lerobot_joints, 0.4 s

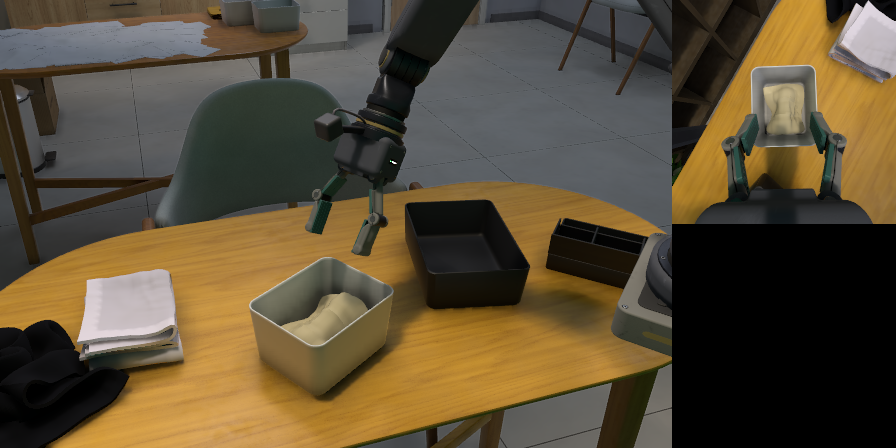R joints 24 44 10 107 39 42 48, 522 0 167, 8 53 -85, 99 -14 0, 66. Camera 140 576 596, 48 -71 -51, -83 -56 0
{"j1.pos": 24.5, "j2.pos": 43.8, "j3.pos": 9.8, "j4.pos": 107.1, "j5.pos": 39.2, "j6.pos": 41.9, "j7.pos": 48.4, "grip.pos": 69}

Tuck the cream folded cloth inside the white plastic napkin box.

{"done": true}
